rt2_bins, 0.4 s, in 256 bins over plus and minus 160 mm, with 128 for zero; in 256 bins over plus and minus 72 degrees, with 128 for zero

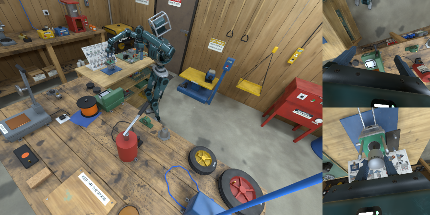R 578 -306 1063, 17 -26 -95, 86 51 1, 43. L 389 358 1351, 0 0 -100, 0 100 0, 110. Base. Camera 767 1512 1887, -37 -62 -69, -90 41 12

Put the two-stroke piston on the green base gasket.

0 126 128 128 128 128 128 179 128 128 128 128 128 128 0 128 128 128
